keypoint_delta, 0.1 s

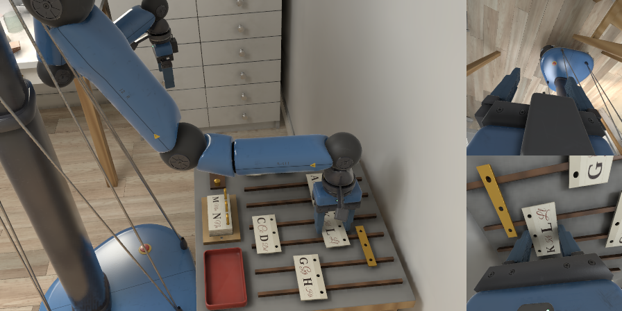R 183 858 719, -1 100 0, -100 -1 -10, 54. L -249 789 1281, 0 100 0, 29 0 -96, 94. Base. Camera 880, -3 66 75, 100 5 0

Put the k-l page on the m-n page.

R497485501496501499505501500 L500500500 B500500500
